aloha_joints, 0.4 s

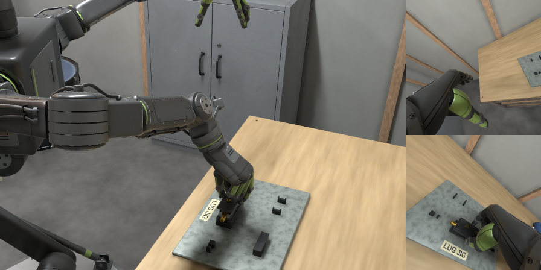R joints 110 37 -120 100 -111 67 -89, 548 -193 64, -8 3 -100, 93 -37 -9, 16, tips 15 26 124, 15 69 125, 6 45 63, -10 42 56, -22 41 51. L joints 112 37 -71 92 -102 100 -128, 517 167 344, 0 0 -100, -100 0 0, 96, tips 15 12 123, 21 -106 124, 4 -106 125, -13 -107 122, -28 -104 102. Torso joints 305. Camera 507 -1070 737, -2 86 -51, 100 3 1
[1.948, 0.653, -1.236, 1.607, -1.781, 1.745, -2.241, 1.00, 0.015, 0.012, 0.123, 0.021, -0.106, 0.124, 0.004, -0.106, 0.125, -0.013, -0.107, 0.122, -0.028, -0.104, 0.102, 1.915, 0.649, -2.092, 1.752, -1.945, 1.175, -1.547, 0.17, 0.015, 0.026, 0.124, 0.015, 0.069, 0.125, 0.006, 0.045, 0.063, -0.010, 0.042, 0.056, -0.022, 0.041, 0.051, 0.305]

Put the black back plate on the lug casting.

[1.948, 0.653, -1.236, 1.607, -1.781, 1.745, -2.241, 1.00, 0.015, 0.012, 0.123, 0.021, -0.106, 0.124, 0.004, -0.106, 0.125, -0.013, -0.107, 0.122, -0.028, -0.104, 0.102, 1.900, 0.646, -2.096, 1.746, -1.957, 1.161, -1.547, 0.01, 0.016, 0.036, 0.122, 0.016, 0.057, 0.122, 0.006, 0.045, 0.063, -0.011, 0.042, 0.056, -0.021, 0.041, 0.051, 0.305]
